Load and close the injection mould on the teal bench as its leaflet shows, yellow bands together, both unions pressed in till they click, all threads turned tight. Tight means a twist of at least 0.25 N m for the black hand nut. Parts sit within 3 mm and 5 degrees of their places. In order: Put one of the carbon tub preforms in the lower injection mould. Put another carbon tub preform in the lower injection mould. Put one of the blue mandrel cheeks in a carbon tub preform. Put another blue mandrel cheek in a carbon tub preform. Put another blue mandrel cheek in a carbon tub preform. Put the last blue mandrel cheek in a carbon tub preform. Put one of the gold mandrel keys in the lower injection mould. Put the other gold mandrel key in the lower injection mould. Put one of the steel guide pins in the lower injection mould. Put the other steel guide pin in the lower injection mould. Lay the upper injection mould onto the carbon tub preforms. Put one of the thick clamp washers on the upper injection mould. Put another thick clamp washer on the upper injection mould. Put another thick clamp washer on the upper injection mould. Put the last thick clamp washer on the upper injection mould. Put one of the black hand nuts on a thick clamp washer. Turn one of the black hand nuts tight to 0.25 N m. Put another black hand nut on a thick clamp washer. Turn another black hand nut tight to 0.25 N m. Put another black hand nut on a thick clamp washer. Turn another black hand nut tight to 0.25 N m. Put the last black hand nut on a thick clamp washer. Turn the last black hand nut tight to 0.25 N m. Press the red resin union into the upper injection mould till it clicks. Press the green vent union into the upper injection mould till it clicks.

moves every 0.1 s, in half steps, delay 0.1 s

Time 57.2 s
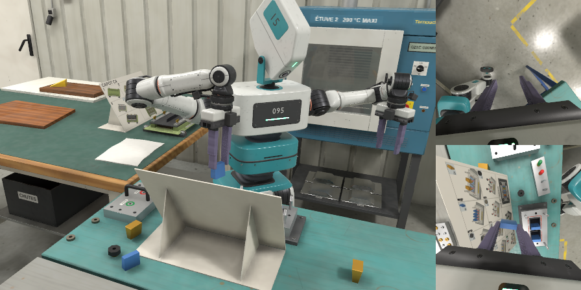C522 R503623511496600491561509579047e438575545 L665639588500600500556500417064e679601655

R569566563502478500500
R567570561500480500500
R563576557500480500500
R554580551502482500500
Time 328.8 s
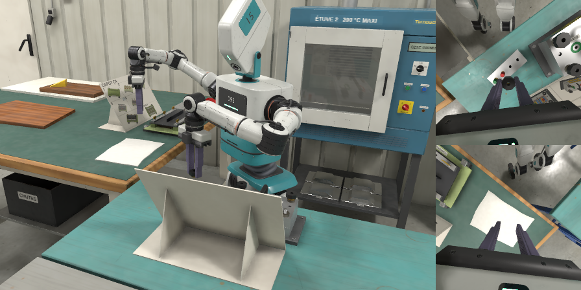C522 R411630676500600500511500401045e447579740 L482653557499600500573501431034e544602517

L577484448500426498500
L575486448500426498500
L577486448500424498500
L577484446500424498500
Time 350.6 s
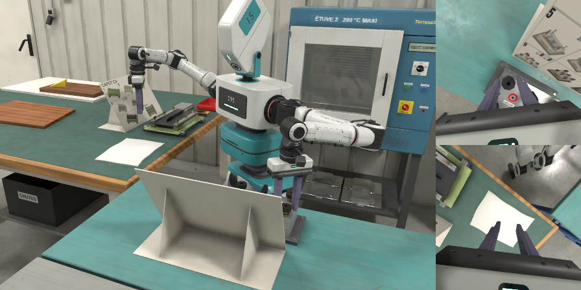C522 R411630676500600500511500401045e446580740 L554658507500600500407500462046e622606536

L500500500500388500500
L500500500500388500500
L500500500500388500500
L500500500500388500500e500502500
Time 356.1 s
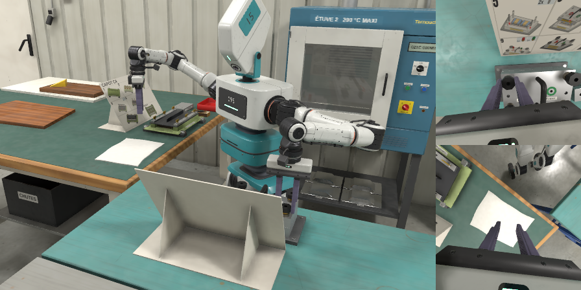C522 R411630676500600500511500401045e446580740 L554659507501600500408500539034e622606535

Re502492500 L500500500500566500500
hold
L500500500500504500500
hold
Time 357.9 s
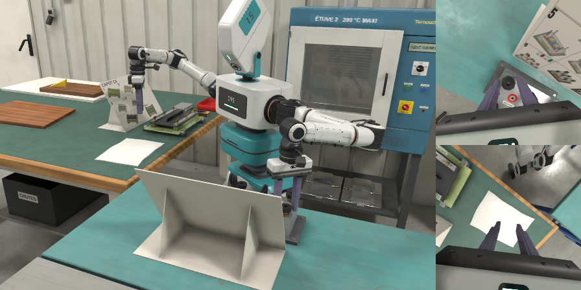C522 R411630676500600500511500401045e447579740 L554659507500600500408500461046e622606535

L500500500500386500500
L500500500500386500500
L500500500500386500500
L500500500500388500500e504500502
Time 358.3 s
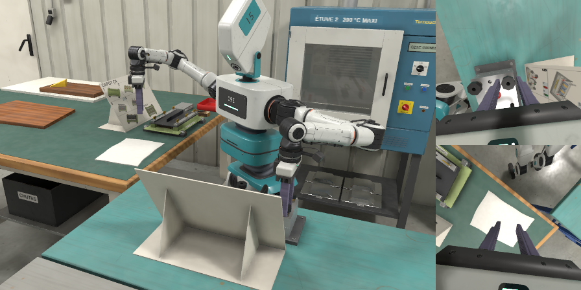C522 R411630676500600500511500401045e447579740 L554659507501600500470500405046e622606535

L500500500500388500500
L500500500500386500500
Re498500500 L500500500498386500500e500504500
L500500500498386500500
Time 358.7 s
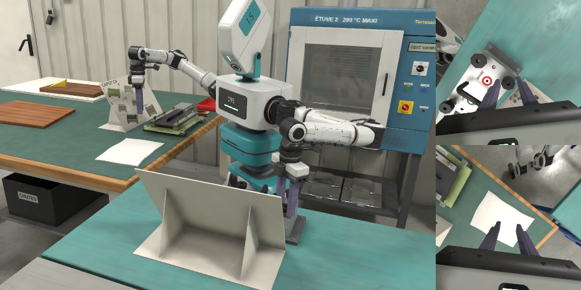C522 R411630676500600500511500401045e447579740 L554659507500600500552500415046e622605535

L500500500500386500500
L500500500500388500500
L500500500500388500500e500500498
L500500500500386500500
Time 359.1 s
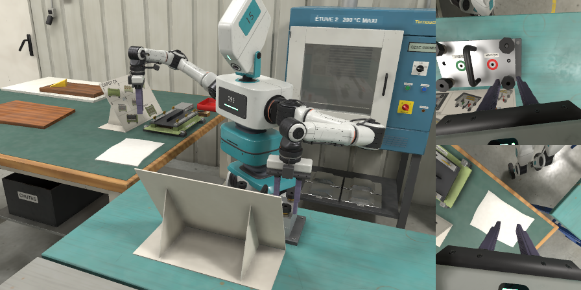C522 R411630676500600500511500401045e447579740 L554659507501600500599499483046e622605535

L500500500500386500500
Re500500502 L500500500500394500500e500502500
L500500500500434500500
hold
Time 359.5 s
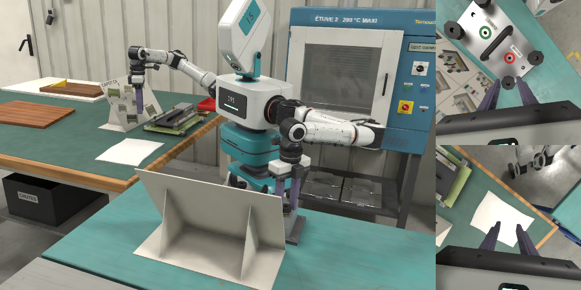C522 R411630676500600500511500401045e447580740 L554659507500600500581500559046e622605535

hold
L500500500500500500500
hold
hold
L500500500500500500476
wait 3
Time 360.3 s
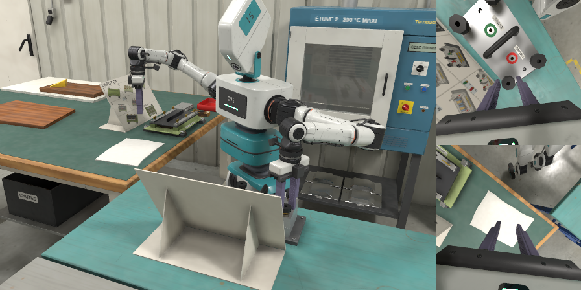C522 R411630676500600500511500401045e446580740 L554659507500600500579500562046e622605535

hold
hold
L500500500500508500500
L500500500500544500500
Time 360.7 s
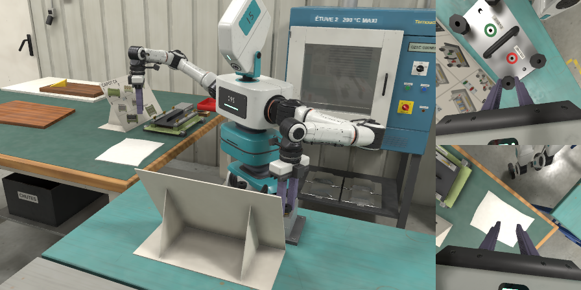C522 R411630676500600500511500401045e446580740 L554659507500600500579500562034e622605535

L500500500500582500500
L500500500500600500500
L500500500500604500500e500504498
L500500500500604500500
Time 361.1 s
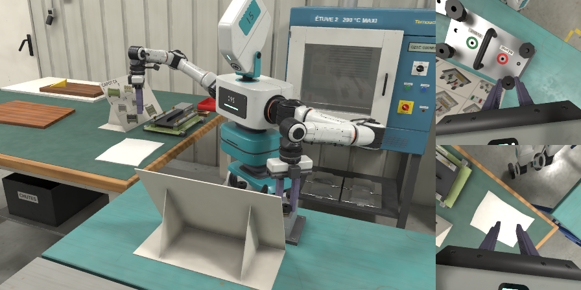C522 R411630676500600500511500401045e446580740 L554659507500600500599500515034e622605535

L500500500500604500500
L500500500500604500500
Re498500500 L500500500500604500500e500506500
Re502492500 L500500500500604500500
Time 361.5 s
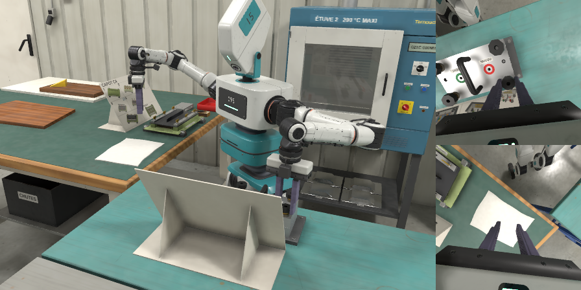C522 R411630676500600500511500401045e447580740 L554659507500600500580500441034e622605535

L500500500500604500500
L500500500500604500500
L500500500500604500500
L500500500500604500500
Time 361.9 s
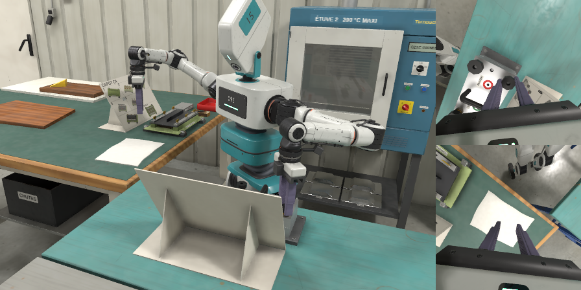C522 R411630676500600500511500401045e447579740 L554659507500600500515500401034e622605535

L500500500500604500500e500504502
L500500500500604500500
L500500500500602500500
L500500500500586500500
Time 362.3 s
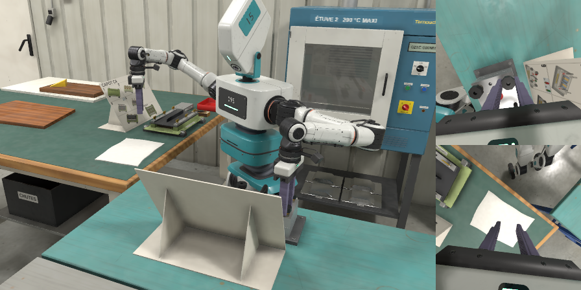C522 R411630676500600500511500401045e447579740 L554659507500600500441500419034e622606536

Re498500500 L500500500500568500500e498506498
L500500500500562500500
L500500500500558500500
L500500500500538500500
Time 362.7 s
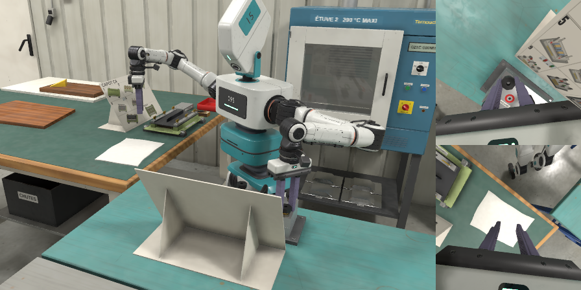C522 R411630676500600500511500401045e447579740 L554659507500600500407500463034e622606536

hold
L500500500
hold
L500500500500506500510
hold
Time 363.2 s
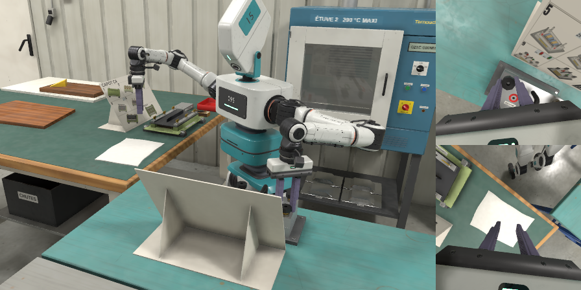C522 R411630676500600500511500401045e447579740 L554659507500600500403500477035e622606536

hold
hold
L500498500
L500486500
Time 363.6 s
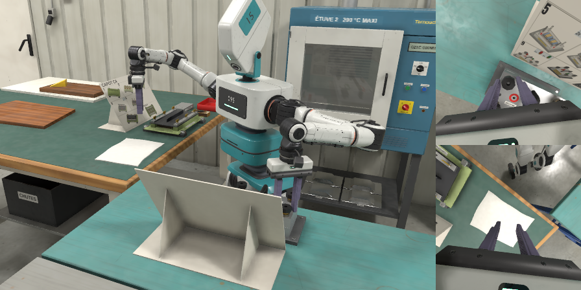C522 R411630676500600500511500401045e447579740 L554659507500600500402500479045e622606536

L500470500
L496452502500498500500
L490438507500494500500
L471434521500490500500
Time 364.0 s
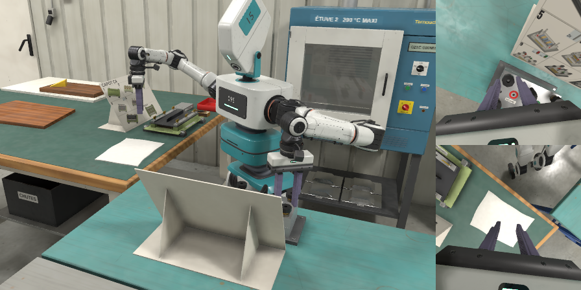C522 R411630676500600500511500401045e447579740 L554653507500600500402500479045e621606534

L450442536500488498500
L432466549500486498500
L421492558502484500500
L419512560502484500500
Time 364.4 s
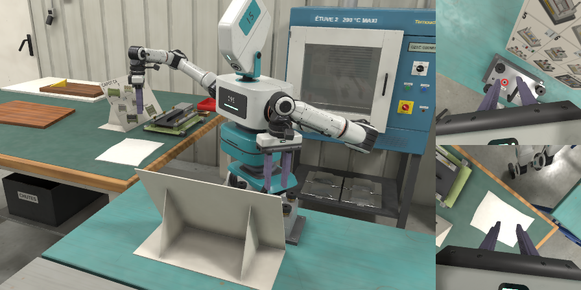C522 R411630676500600500511500401045e447579740 L544641514500600499405500470045e611604527

L419522558502482500500
L419526558500480502500e429490470
L417526558500480502500e425490470
L419524558502480502500e417486476
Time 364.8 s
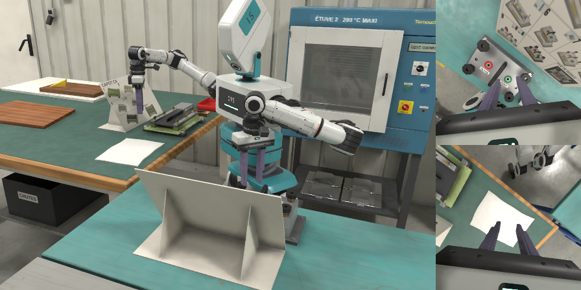C522 R411630676500600500511500401045e447579740 L526645527501600500410501457045e596602519

L419526560502478502500e415494478
L419526558500478502500e407498483
L419526558502480502500e402496491
L417526558502482502500
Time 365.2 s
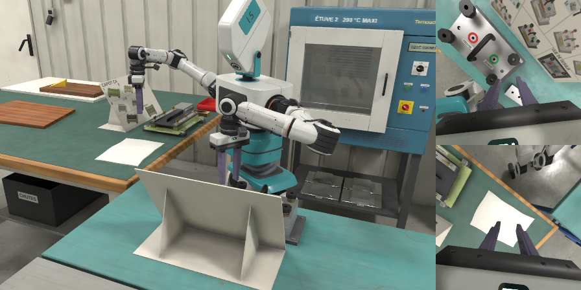C522 R411630676500600500511500401045e447579740 L508650540501600500417500444045e576600514

L419526558500482502500
L421528556500482502500
L421530556500484502500
L427534550500488502500
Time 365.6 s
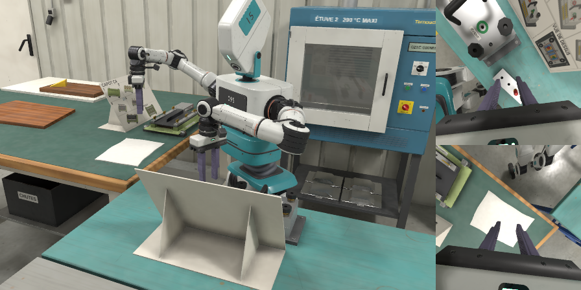C522 R411630676500600500511500401045e447579740 L491656553501600500426500433045e554600514

L440538541500490502500
L461534526
L477528515502496502500
L490516506
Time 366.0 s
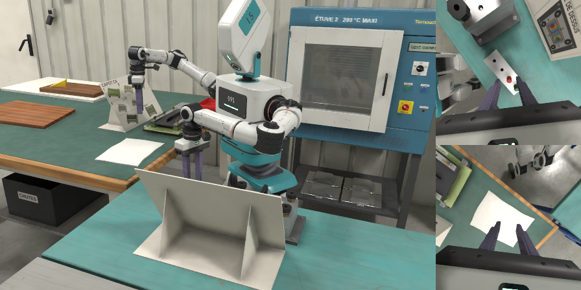C522 R410630676500600500511500401045e447579740 L478664562501600500431500427045e538603519

hold
hold
hold
L500522500500500500486
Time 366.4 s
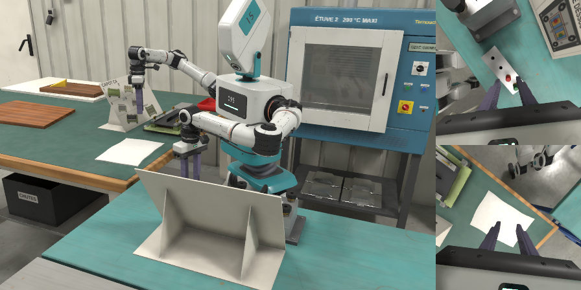C522 R411630676500600500511500401045e447579740 L476666563500600500432500427045e537604519

L500542500e500510500
L500542500e504512498
L500530500
L502518500
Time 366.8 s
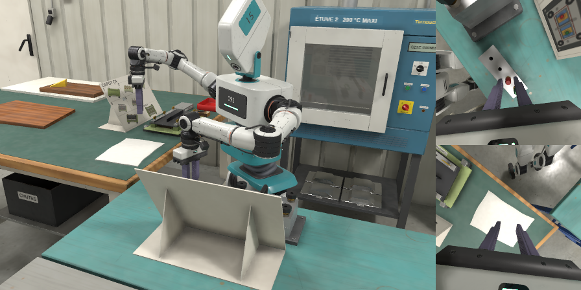C522 R410630676500600500511500401045e447579740 L476672563500600500432500426031e537606519

L500506500
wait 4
L500500500500500500470
hold
hold
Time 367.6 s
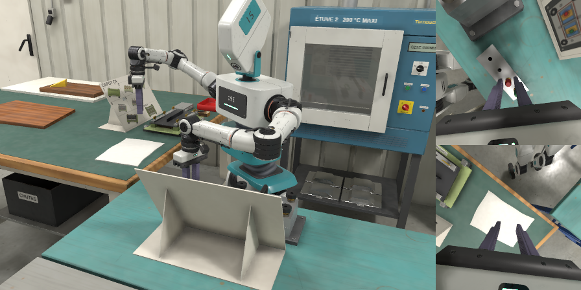C522 R411630676500600500511500401045e447579740 L476675563500600500432500427031e538607519

hold
hold
hold
L500490500
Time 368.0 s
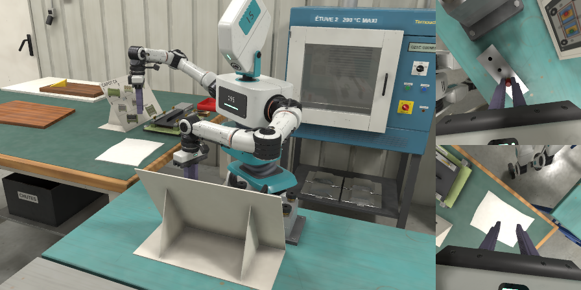C522 R411630676500600500511500401045e447579740 L476675563500600500432500427016e538607519

L500476500
L504458498
L514442493
L533432482
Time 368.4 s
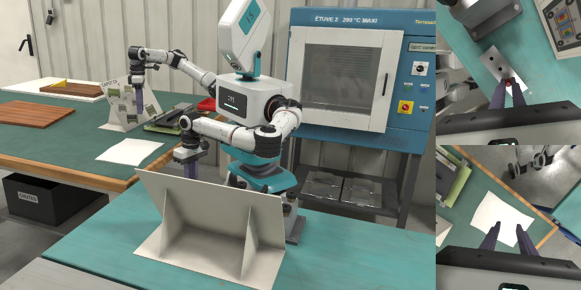C522 R411630676500600500511500401045e447579740 L477670563500600500432500427016e538605519

L554430469500498500500
L572438459500496500500
L582450454500496498500
L587460450
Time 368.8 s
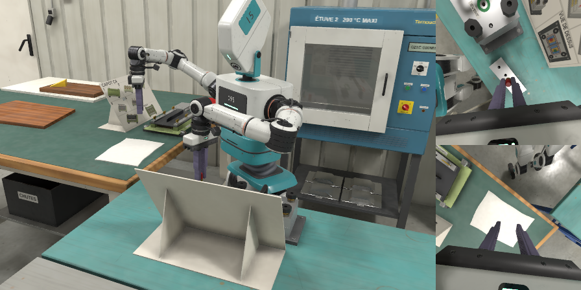C522 R411630676500600500511500401045e447579740 L488655557499600500433499426016e550600515

L591466448500498498500
L593470448500496498500
L591470448500496498500
L591470448500496498500
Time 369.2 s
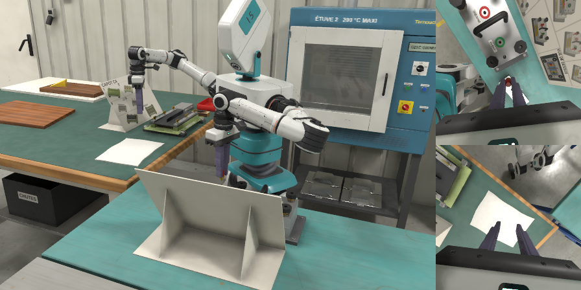C522 R411630676500600500511500401045e447579740 L507647546499600500435500424016e573599514

L593470448498496496500
L593472446498496496500
L593476446500496498500
L591492448
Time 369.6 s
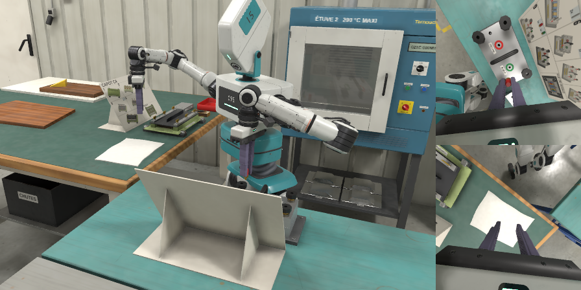C522 R411630676500600500511500401045e447579740 L527641534499600500437500422016e595601518

L589516448500498498500e588522550
L572544457498496498500e576524550
Re498504498 L547568472e558520545
L525570485
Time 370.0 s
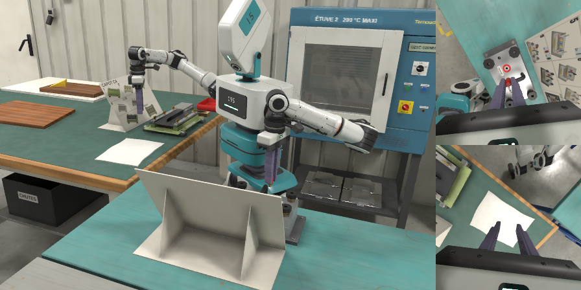C522 R411630676500600500511500401045e447580740 L545644524499600500439500421016e614605529

L508554494
L502532498
L500514500
hold
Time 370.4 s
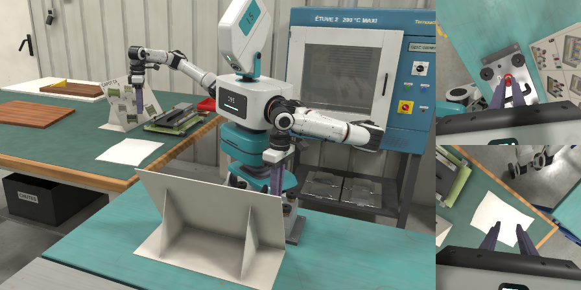C522 R411630676500600500511500401045e446580740 L548656522500600500439500420016e620606534

hold
hold
L500502500500498500500
L502506500
L502512500
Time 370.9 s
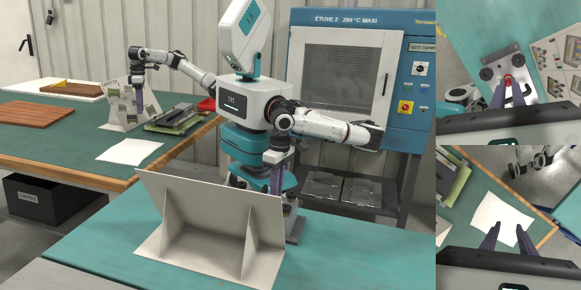C522 R411630676500600500511500401045e446580740 L548656522500600500440500420016e620606534

L500514500
L500514500
L500512500
L500506500
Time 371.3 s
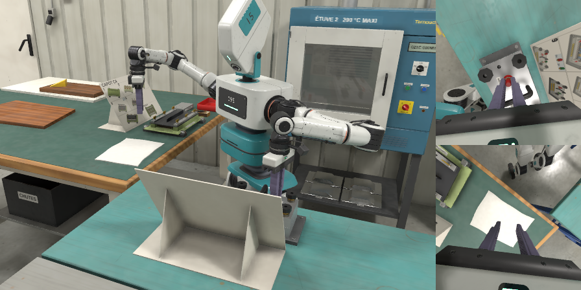C522 R411630676500600500511500401045e446580740 L548659522500600500440500420016e621606535

hold
hold
L500508500
L500514500
L500518500
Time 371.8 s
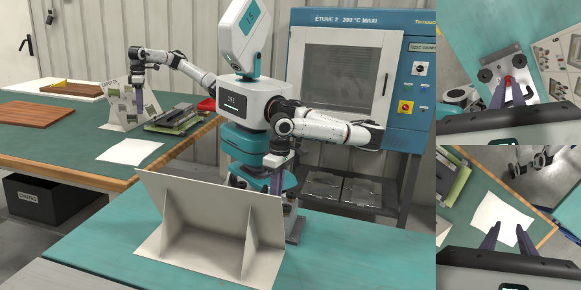C522 R411630676500600500511500401045e446580740 L548660522500600499440499420016e621606535

L500522500
L500522500
hold
L500516500
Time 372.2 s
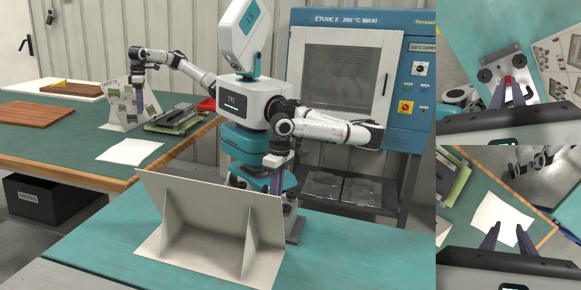C522 R411630676500600500511500401045e446580740 L548660522500600499440499420016e621606535

L500508500
L500502500
L500496500
L500494500
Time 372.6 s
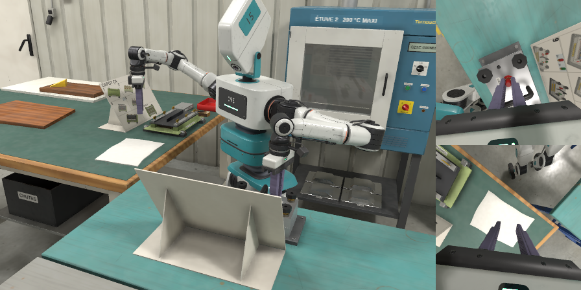C522 R411630676500600500511500401045e446580740 L548660522500600500440500420016e621606535

hold
hold
L500494500500500498515
hold
L500494500500500500500
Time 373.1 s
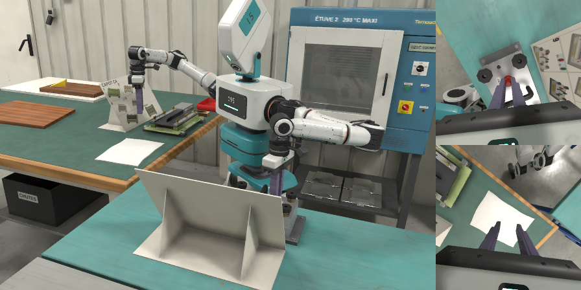C522 R411630676500600500511500401045e446580740 L548660522501600500440500420016e621606535

hold
hold
hold
L502494500
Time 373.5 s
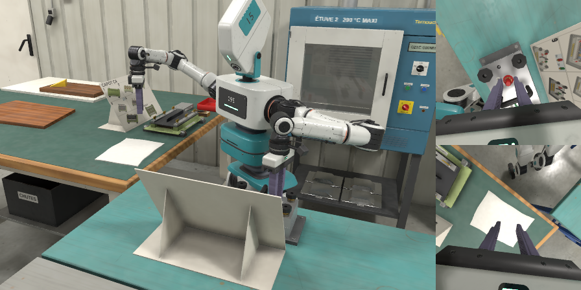C522 R411630676500600500511500401045e446580740 L548659522500600500440500420031e621606535

L502478500
L498460502
L492442504
L471440515500502500500
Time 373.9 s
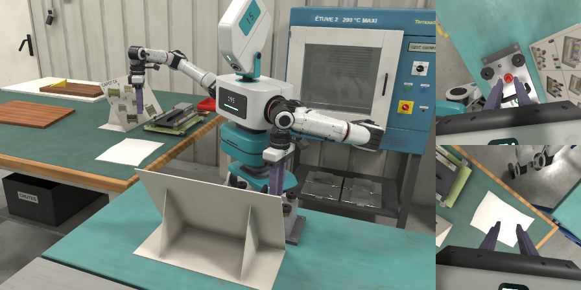C522 R411630676500600500511500401045e446580740 L548653522500600500440500420031e620606534

L442452531
L418474542500502498500
L410498548500504498500
L407514550e410482458
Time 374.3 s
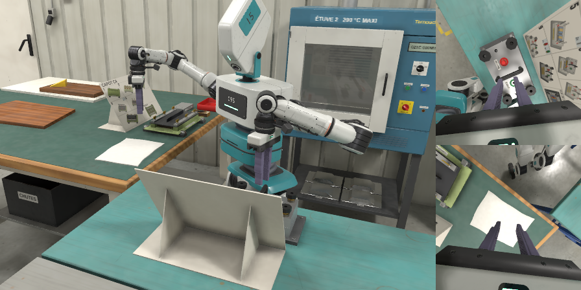C522 R411630676500600500511500401045e446580740 L534644529501600499439500421031e607603524

L407524550502504502500
L408526548
L408528548502504502500
L408526548500504502500
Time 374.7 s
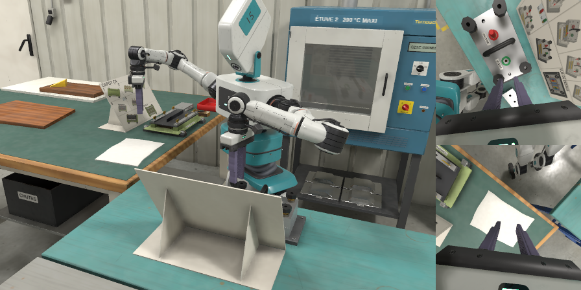C522 R411630676500600500511500401045e446580740 L514649540501600500437501423031e585600515

L407528550500504502500
L408528548500504502500
L408528548502504502500e399496509
L408528548e403500515
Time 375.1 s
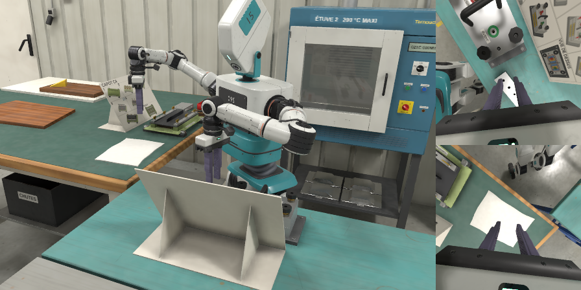C522 R411630676500600500511500401045e446580740 L494655551501600500434501425031e561600514

L408528548500502504500e403506523
L412530544500504504500e411510528
L418530540e418510532
L434530531
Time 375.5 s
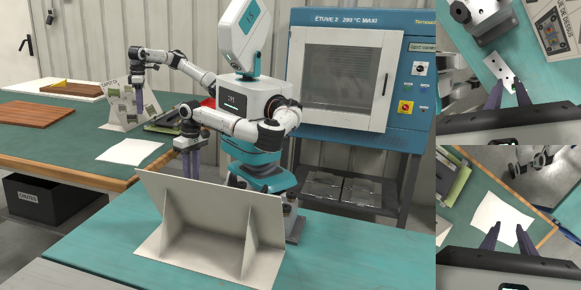C522 R410630676500600500511500401045e446579740 L475661561501600500433501426031e539601519

L455526520
L476518509500502502500
hold
L498502500
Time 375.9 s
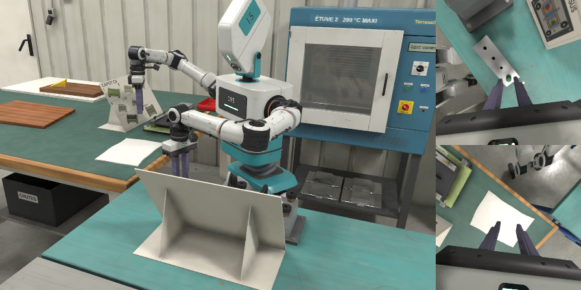C522 R411630676500600500511500401045e446580740 L467666565501600500432500427031e529603523

hold
hold
L500522498
L500542498
L500542500
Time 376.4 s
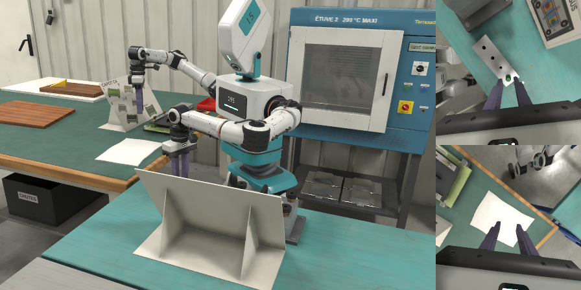C522 R411630676500600500511500401045e446580740 L467667565500600500432500427031e529604523

L500532500
L500518500
hold
hold
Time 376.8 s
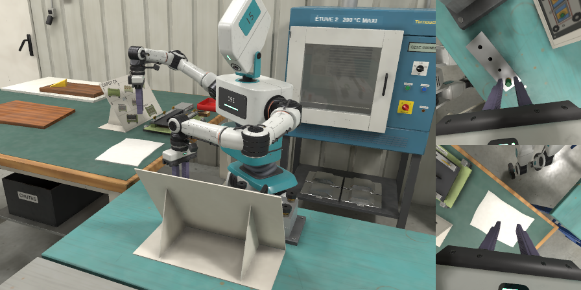C522 R411630676500600500511500401045e446580740 L467675565500600500432500427031e529607523

L500500500500500500469
hold
hold
hold
hold
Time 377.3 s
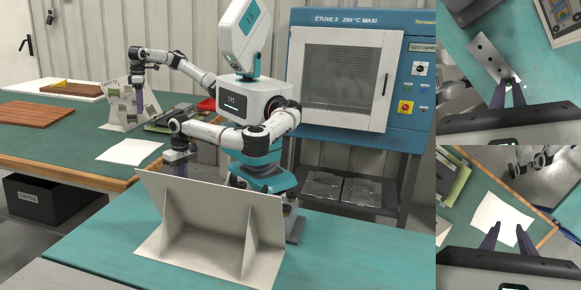C522 R411630676500600500511500401045e446580740 L467675565500600500432500427016e529607523

hold
L500496500
L500484500
L502468498
L519456489500498500500
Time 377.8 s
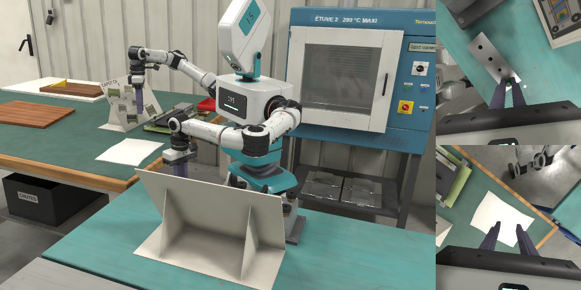C522 R411630676500600500511500401045e446580740 L467673565500600500432500427016e529607523

L541450478
L564450465500498500500
L580454454500496500500
L587458450502496498500
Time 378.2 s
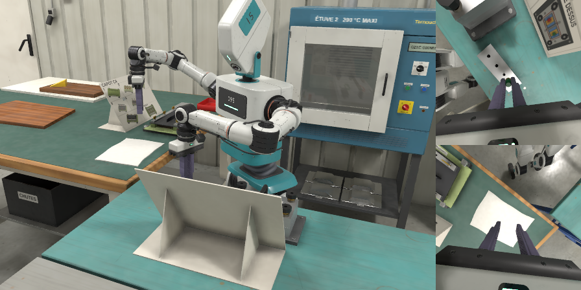C522 R410630676500600500511500401045e446580740 L475663560499600500433499426016e538602519

L589460450500496498500
L589462448500496498500
L591464448500496498500e600488493
L593464448500494496500e602490499
